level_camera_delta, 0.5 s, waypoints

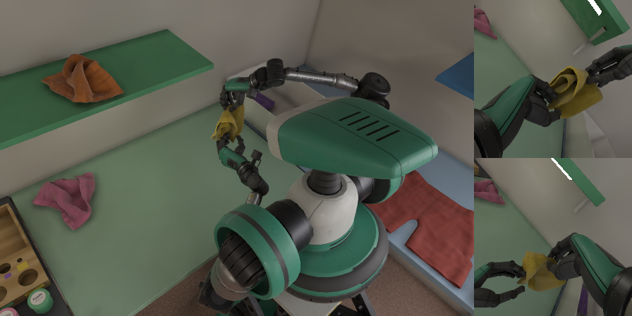R 43 744 935, -11 99 6, -86 -13 49, 4, tips 16 41 123, 21 61 126, 4 58 125, -12 54 122, -28 55 109. L 61 842 897, 12 6 99, 99 -2 -12, 22, tips 15 -29 124, 21 -65 125, 4 -65 125, -13 -65 122, -27 -67 110. Base. Camera 1015, 6 72 69, 100 -9 0

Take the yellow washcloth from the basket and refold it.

R500500500500500500496t501517493i500488496m501494497r500500500l500500500 L496500502500500500478t502483496i499510498m500506499r500505500l500505500 B500500500
